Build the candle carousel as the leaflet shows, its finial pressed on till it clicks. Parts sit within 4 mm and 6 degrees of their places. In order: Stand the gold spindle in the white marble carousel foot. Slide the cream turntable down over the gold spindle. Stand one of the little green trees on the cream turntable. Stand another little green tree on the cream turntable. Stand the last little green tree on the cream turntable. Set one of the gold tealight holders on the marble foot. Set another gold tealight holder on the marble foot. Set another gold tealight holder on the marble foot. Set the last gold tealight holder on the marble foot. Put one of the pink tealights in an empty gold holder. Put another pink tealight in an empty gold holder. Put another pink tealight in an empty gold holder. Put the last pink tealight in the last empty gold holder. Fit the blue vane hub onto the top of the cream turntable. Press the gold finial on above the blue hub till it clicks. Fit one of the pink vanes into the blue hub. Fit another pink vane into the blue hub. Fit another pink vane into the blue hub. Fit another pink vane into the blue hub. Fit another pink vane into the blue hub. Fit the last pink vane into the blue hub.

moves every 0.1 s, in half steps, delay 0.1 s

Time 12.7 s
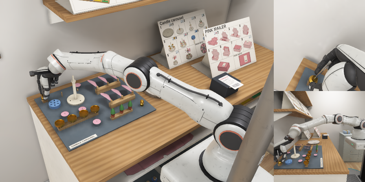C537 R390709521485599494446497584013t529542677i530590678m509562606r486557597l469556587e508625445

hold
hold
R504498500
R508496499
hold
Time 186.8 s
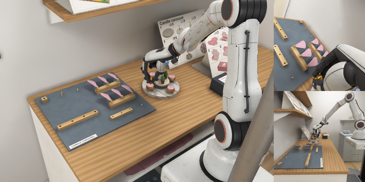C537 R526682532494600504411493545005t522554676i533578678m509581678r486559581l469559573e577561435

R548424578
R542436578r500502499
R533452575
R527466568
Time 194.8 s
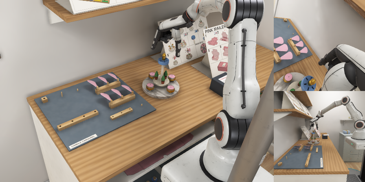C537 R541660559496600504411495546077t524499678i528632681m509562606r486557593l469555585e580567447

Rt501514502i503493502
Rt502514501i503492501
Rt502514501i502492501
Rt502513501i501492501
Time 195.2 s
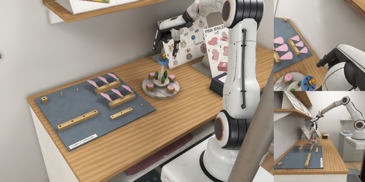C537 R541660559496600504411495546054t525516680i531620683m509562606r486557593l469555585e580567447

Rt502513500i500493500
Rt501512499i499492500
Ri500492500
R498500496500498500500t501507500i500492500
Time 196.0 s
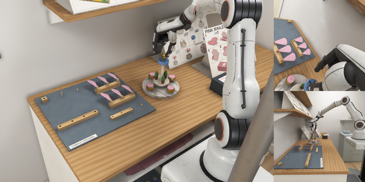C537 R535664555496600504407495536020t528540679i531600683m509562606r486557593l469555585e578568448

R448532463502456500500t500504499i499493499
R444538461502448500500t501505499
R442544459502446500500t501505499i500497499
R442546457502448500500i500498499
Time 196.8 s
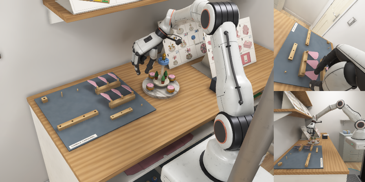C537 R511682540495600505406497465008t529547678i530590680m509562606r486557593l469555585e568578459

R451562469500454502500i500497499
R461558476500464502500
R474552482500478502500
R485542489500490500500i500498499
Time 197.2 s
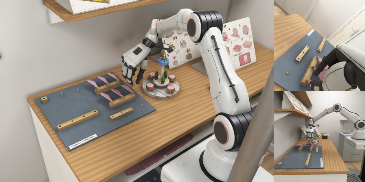C537 R500697534492600504423496437006t529547678i530586679m509562606r486557593l469555585e558590467

R493524495500496500500
hold
hold
R502498498
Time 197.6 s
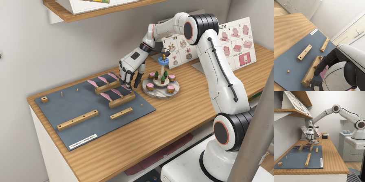C537 R499700533492600504424497435005t529547678i530584678m509562606r486557593l469555585e557592469

hold
hold
hold
R502498500
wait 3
R502516500500500502500
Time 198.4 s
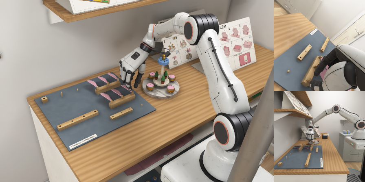C537 R499700534492600504424496435005t529547678i530584678m509562606r486557593l469555585e557592469

R502532500500498502500
R504532500
R502520500
R502510498
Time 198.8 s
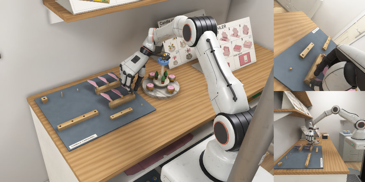C537 R500707534491600504424496435005t529547678i530584678m509562606r486557593l469555585e557595471

hold
hold
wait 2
Rt500508498i500496499
hold
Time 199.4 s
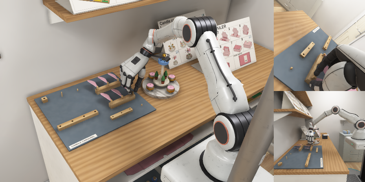C537 R500707534491600504424496435004t529547678i530584678m509562606r486557593l469555585e557595471

Rt500508498i500496498
Rt500506499i500496499
Rt501506499i500496499
Rt501506499i500496499
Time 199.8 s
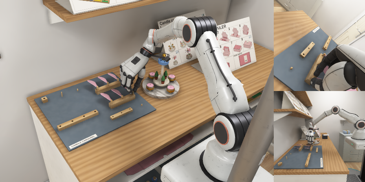C537 R500707534491600504424496435000t529556676i530581677m509562606r486557593l469555585e557595471

Rt502508498
hold
Rt501506498i500495498
hold
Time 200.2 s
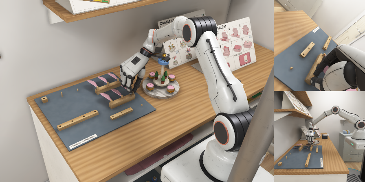C537 R500707534491600504424496435000t530558676i531582678m509562606r486557593l469555585e557595471

hold
R500494498
R500490498
R502484498
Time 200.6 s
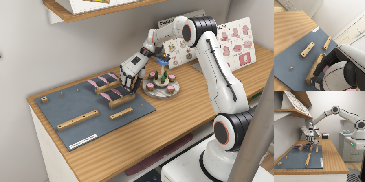C537 R500707534491600504424496435000t530557676i531581677m509562606r486557593l469555585e557595470

R502480498
R502476500
R500476500
R502484498
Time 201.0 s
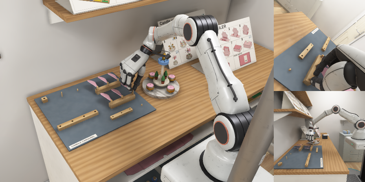C537 R500702534491600504424496435000t530557676i531581677m509562606r486557593l469555585e558593469

R502494498
hold
hold
R502484500
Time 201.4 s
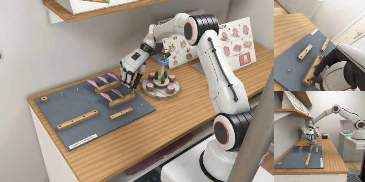C537 R500701534491600504424496435000t530557676i531581677m509562606r486557593l469555585e558593469

R504466502
R513448509500504502500
R526442518498506502500
R539434532498510502500
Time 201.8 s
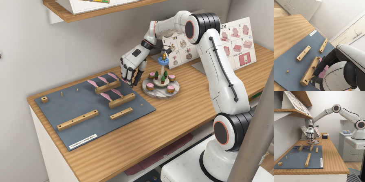C537 R502693535491599504423495436000t530557676i531581677m509562606r486557593l469555585e560590468

R546432544500512500500
R551426551500516502500
R554424555500520502500
R558422559500522502500
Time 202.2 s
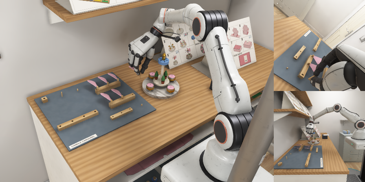C537 R512678545489599505417494445000t530557676i531581677m509562606r486557593l469555585e567588468

R558424557500522502500
R558430555500524502500
R558436555502526504500
R557454547502526504500
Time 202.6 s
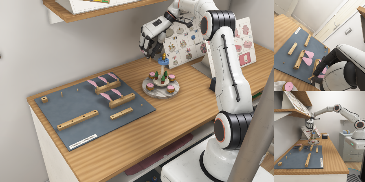C537 R525662558488599507409492460000t530557676i531581677m509562606r486557593l469555585e574589470

R556472539502524502500
R549500525502518502500
R544520518504514502500
R535530507502510500500
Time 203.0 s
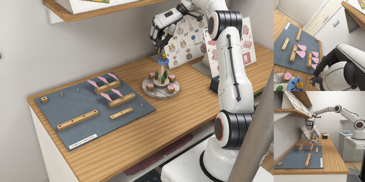C537 R535658566487599509404490474000t530557676i531581677m509562606r486557593l469555585e578589470

R522528498
R510516497502502500500
hold
hold
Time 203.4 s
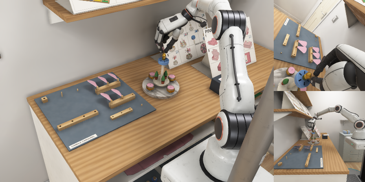C537 R540664567488599510403490479000t530557676i531581677m509562606r486557593l469555585e581588470

hold
R500500496
hold
R500500496502502498500
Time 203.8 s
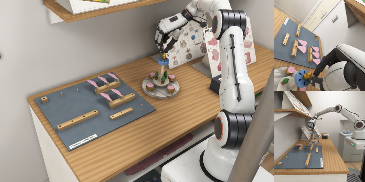C537 R540664567488599511403490479000t530557676i531581677m509562606r486557593l469555585e581588470

R500502498504504496500
R498506498504506496500
R500506498
R500506496502502498500
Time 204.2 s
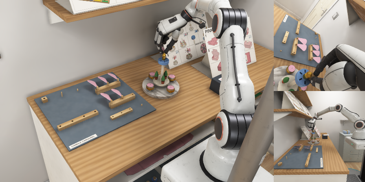C537 R540665567491599513402493482000t530557676i531581677m509562606r486557593l469555585e580586468

R500506496
R500506496
hold
hold
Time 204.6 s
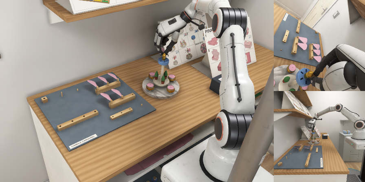C537 R540667567491599513402494482000t530557676i531581677m509562606r486557593l469555585e580585468

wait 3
R500496498
hold
hold
R500498496
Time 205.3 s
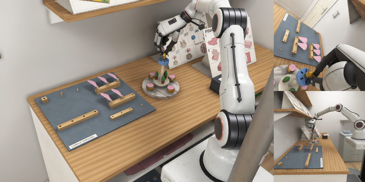C537 R540666567491599513402494482000t530557676i531581677m509562606r486557593l469555585e580585468

hold
hold
R500506498500504500500
R502512498500506500500
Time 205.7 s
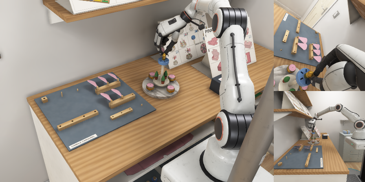C537 R540666567491599513402494482000t530557676i531581677m509562606r486557593l469555585e580585468

R502512496500506500500
R502508496
R500502498502502502500
R502500498
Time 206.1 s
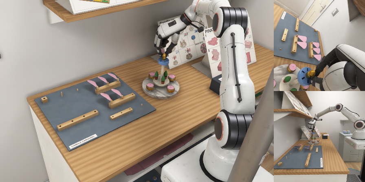C537 R540669567492599513401494486000t530557676i531581677m509562606r486557593l469555585e580584467

hold
hold
hold
Rt504496500i500502500
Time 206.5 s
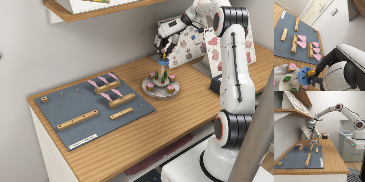C537 R540669567491599514401493486000t530557676i531581677m509562606r486557593l469555585e580584467

hold
Rt505496500
Rt501495501i499502500
Rt497494501
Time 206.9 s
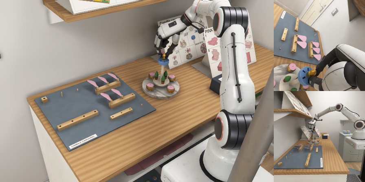C537 R541670567491599514401493486000t535553676i531583677m509562606r486557593l469555585e580584467

Rt495494501
Ri500499500
Rt498499500i500498500
hold
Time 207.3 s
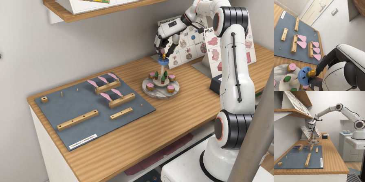C537 R540670567491599514401493486004t530547677i530584677m509562606r486557593l469555585e580584467

hold
R500494498i499501500
R500490498
R500478498
R498466496i500499500
